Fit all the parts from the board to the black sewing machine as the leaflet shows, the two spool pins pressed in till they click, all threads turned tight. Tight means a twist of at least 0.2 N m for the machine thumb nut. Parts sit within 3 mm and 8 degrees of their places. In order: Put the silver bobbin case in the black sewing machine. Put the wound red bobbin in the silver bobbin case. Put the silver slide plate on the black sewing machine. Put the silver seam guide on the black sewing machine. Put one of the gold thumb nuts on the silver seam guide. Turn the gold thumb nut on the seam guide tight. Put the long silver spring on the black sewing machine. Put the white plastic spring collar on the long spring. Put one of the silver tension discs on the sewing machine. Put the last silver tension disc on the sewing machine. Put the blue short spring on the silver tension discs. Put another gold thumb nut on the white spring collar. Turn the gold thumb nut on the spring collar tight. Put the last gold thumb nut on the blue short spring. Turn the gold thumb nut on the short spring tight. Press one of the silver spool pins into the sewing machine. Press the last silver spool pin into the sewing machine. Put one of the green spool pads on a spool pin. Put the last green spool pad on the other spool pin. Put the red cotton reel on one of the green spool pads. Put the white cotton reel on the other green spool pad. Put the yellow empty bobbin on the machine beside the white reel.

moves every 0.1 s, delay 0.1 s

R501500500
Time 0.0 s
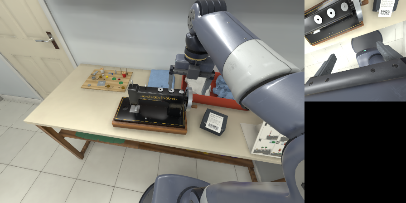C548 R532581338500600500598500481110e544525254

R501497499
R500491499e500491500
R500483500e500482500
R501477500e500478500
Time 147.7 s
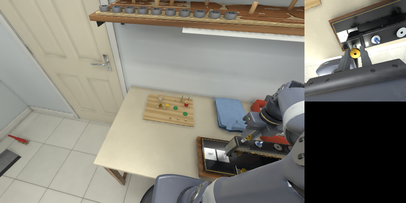C548 R598619313500600500599500484025e546525256

R494500490
R494500479
R498500481
R503500491
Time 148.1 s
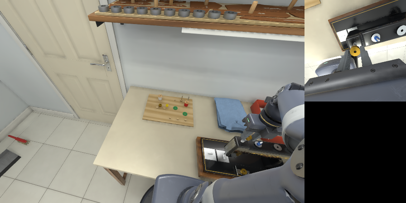C548 R596619308500600500599500484025e543525252

R506499509
R506500521
R502500519
R497500507
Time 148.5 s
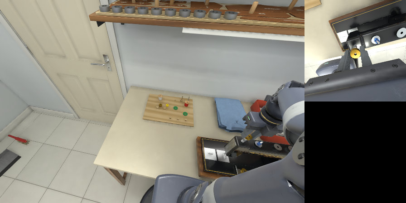C548 R598619312500600500599500484026e546525255

R494500489
R494500479
R497500487
R501500501499500501473
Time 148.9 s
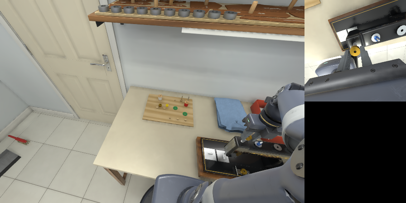C548 R596619309501600500599499484026e543525253

R502500506
hold
hold
R501500504501503500500
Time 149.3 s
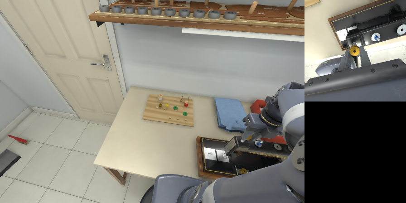C548 R597619310500600499599500484024e545525255

R501500504501521500500
R501500503501536499500
R501500502501528499500
hold
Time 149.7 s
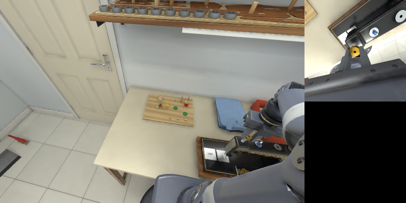C548 R597619310500600499587500451023e545525254

hold
R501500502501502500500
hold
R501500502501502500510
R501500502501501500508
R501500501
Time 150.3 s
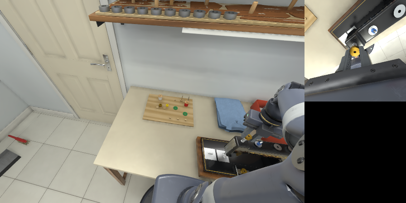C548 R597619310500600500586500449026e545525254

hold
R500498500
R499488501500501500500
R496478505500502499500
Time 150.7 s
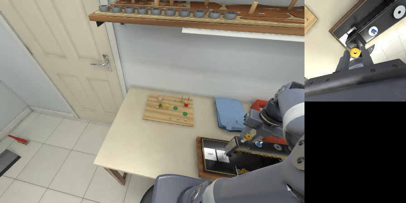C548 R597619310500600500586500449031e545525254

R486480518500504499500
R475489532500507500506
R470506537500510501500
R470520537500510501500
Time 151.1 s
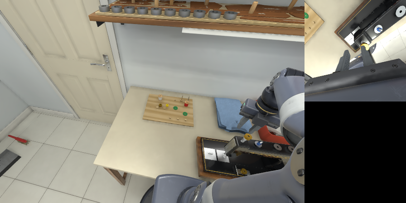C548 R589612320500600500582500442037e545525255

R471528535500510500500
R472531535501510500500
R473530534501510500500
R472529534501510501500
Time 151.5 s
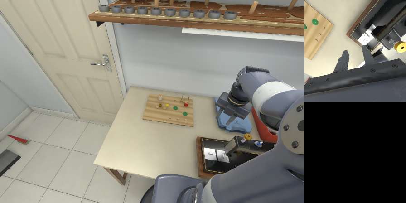C548 R578622333500600500573499432037e549526264

R471528536501510501500
R471527536501510500500
R470527536500510500500
R470526536501510500500
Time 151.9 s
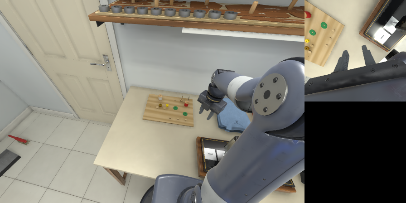C548 R564636350500600499560499420037e550531284

R471525537501510500500
R471525537501510501500
R471525536501510501500
R471525536501510500500
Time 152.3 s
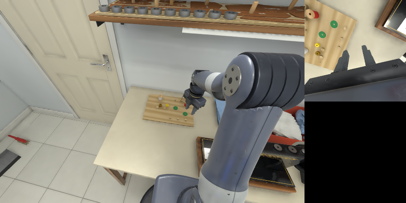C548 R551647366500600500548500412037e546538301

R471525536501509500500
R471525537501509501500
R471524536501510501500
R471524536500510500500
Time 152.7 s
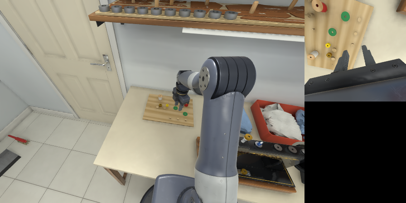C548 R539656380500600500536500407037e542547313

R471524536500510500500
R472524535501510500500
R471524535501510500500
R473522533501509500500
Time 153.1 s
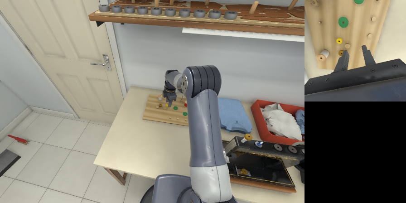C548 R526667396500600499521499402037e535562326

R479517526501507501500
R485512518501505501500
R493505509
R498501503
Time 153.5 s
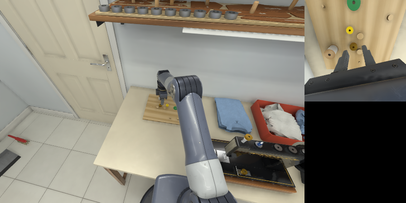C548 R517676408500600499511499401037e530577334

hold
hold
hold
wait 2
R501498498
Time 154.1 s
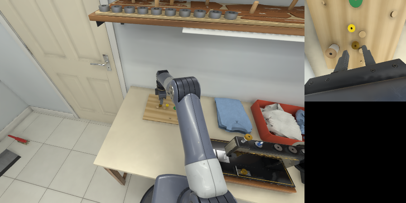C548 R516676409500600500510500401037e530578335

hold
hold
hold
R500508499
R500516499
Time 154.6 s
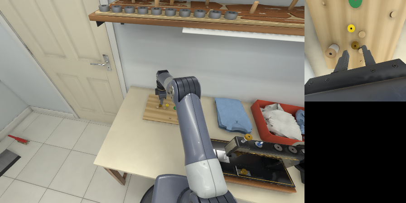C548 R516676409500600500510500401037e530578334

R500518499
R500516499
R500515499
R501513499
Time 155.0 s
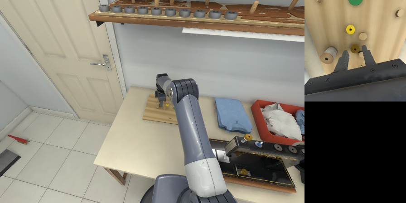C548 R516684409500600500510500401037e529583337

R501508499
hold
hold
R501499499500500500482
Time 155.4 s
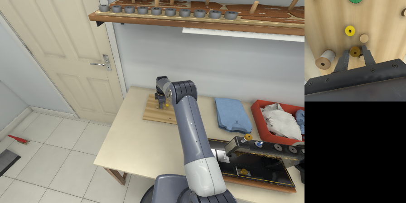C548 R516687409500600500510500401037e529585337

hold
hold
hold
R500497498
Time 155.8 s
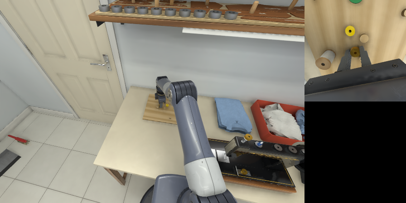C548 R516687409500600500510500401024e529585337

R501487498
R504475495500499500500
R516471483500494500500
R528474471500490500500
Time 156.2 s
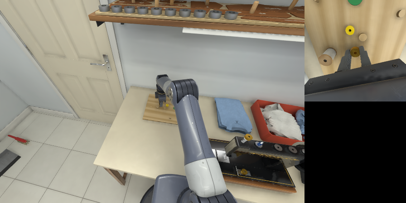C548 R516682408500600500511500401024e530581336

R534474465500488500500
R534474464499487500500
R533475465499487500500
R534475464500487500500
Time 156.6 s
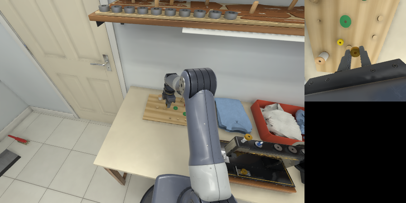C548 R531670393500600500530500405024e539558323

R534475464500487500500
R534475464499487499500
R534475464499488499500
R534475464499488500500
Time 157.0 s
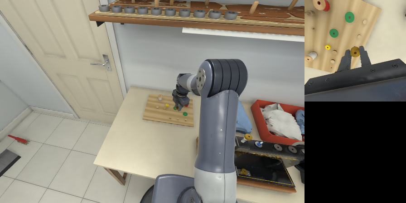C548 R546659378500600500548500412024e546545310

R534475465500487500500
R534474464500487500500
R534474464499487500500
R534475464499487500500
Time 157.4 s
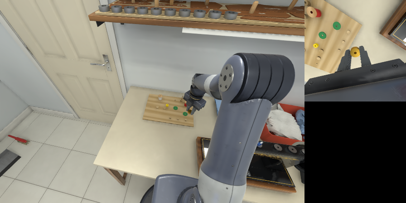C548 R560649363500600501564501423024e551536295

R534475464499487499500
R534475465499488499500
R535475465500487500500
R534476466500487500500
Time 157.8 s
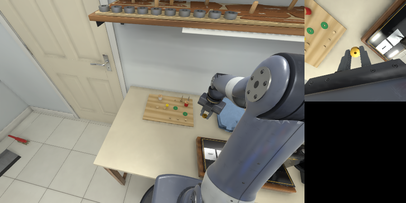C548 R573639350500600500576500435024e553531284

R534475467499487500500
R535475467499488500500
R538475468499488500500
R539476469499487499500
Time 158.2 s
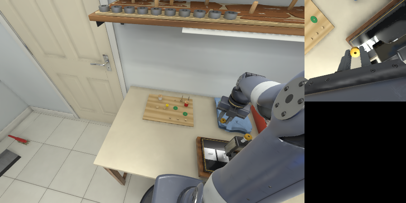C548 R588629335499600500587501451024e554527271

R540478471500487499500
R540480471500487500500
R538482467499487500500
R531487464499488499500
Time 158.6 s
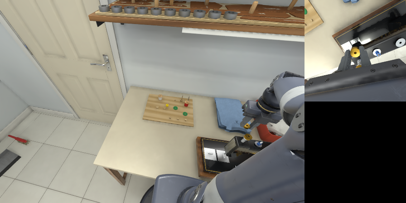C548 R605619322500600501595501469024e554526264

R518494470500491499500
R507499478500494500500
R502500487499497500500
R501500492499498500500
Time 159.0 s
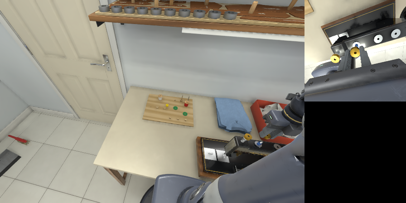C548 R613616309500600501598500482024e552526260

hold
hold
hold
hold
hold
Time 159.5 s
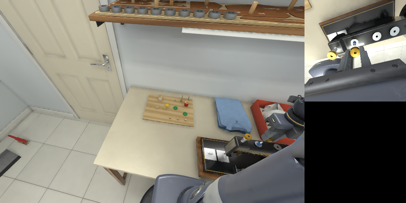C548 R614616307500600500599500484024e552525259

R500501500
hold
R499500500
hold
hold
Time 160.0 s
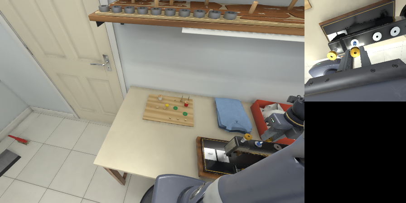C548 R613616307500600500599500484024e552525260

R500505501
R500510502
R500510501
R500508500
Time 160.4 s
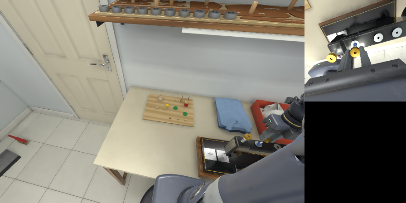C548 R613619308500600500599500484024e553526260

R500506500
R500506500
R500505500
R500504501
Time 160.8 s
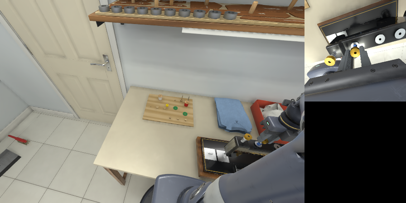C548 R613622308500600500599500484024e554526261

R500504501
R500505500
hold
hold
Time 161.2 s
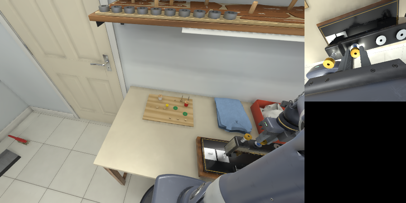C548 R614624308500600500599500484023e555526262

hold
hold
R499500500500500500510
hold
R500500498
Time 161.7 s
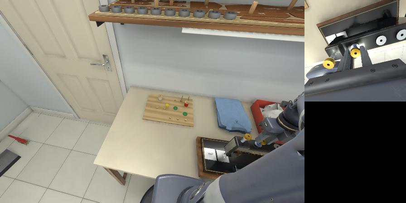C548 R613624308500600500599500484031e555526262

R502501493
R503502490501500500500
R504502503501500500492
R503501517
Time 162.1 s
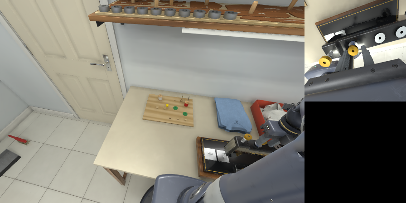C548 R614625306500600500599500484032e555526261

R501500517
R498499506
R494499490
R494500479
